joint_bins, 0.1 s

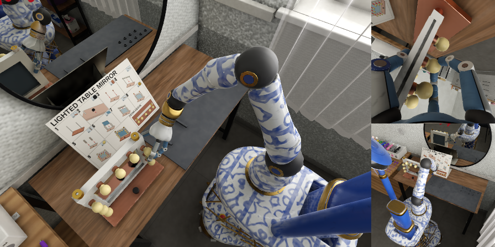R joints 3 28 9 117 62 51 136, 462 219 146, 0 74 -67, -100 -1 -1, 49, tips 0 -56 146, 18 9 145, -18 12 144. Torso joints 469. Base. Camera 171 378 905, 30 -41 -86, -80 -60 0

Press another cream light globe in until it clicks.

128 128 128 128 128 128 128 63 128 117 129 140 132 134 118 135 134 128 128 128 128
